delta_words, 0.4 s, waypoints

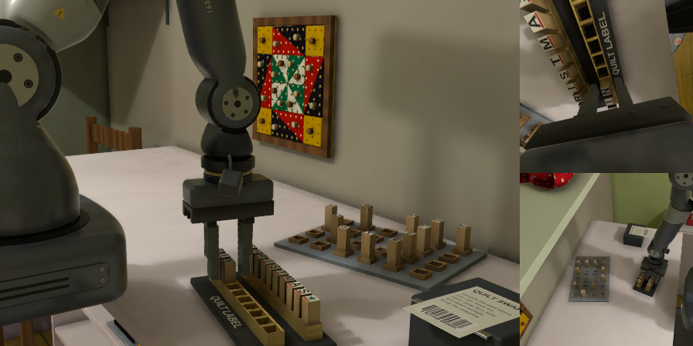R -40 303 789, 0 100 1, -93 0 -37, 32. Base. Camera 351, 0 21 98, 100 -1 0

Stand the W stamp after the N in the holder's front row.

R right 1 up 14 tipaway 0 B500500500
